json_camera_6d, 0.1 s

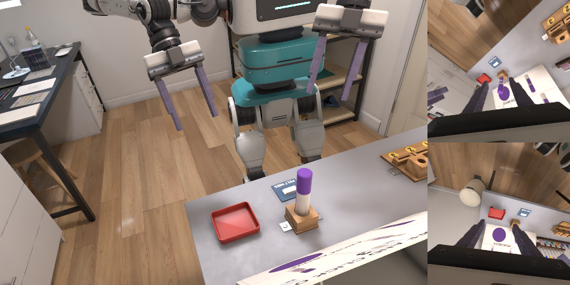R -41 -56 623, 36 92 11, 90 -38 23, 80. L 248 -111 582, -17 94 30, 94 24 -23, 60. Base. Camera 540, -14 -80 -59
{"right": {"position": [-0.041, -0.056, 0.623], "rotation": [-0.258, -0.017, 0.966, 0.895, -0.380, 0.232], "gripper": 0.080}, "left": {"position": [0.248, -0.111, 0.582], "rotation": [0.284, -0.240, 0.928, 0.943, 0.242, -0.226], "gripper": 0.060}, "base": [0.000, 0.000, 0.000]}

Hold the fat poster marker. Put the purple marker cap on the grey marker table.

{"right": {"position": [-0.020, -0.052, 0.608], "rotation": [-0.265, 0.136, 0.954, 0.865, -0.403, 0.298], "gripper": 0.080}, "left": {"position": [0.249, -0.090, 0.577], "rotation": [0.350, -0.127, 0.928, 0.897, 0.331, -0.293], "gripper": 0.060}, "base": [0.000, 0.000, 0.000]}
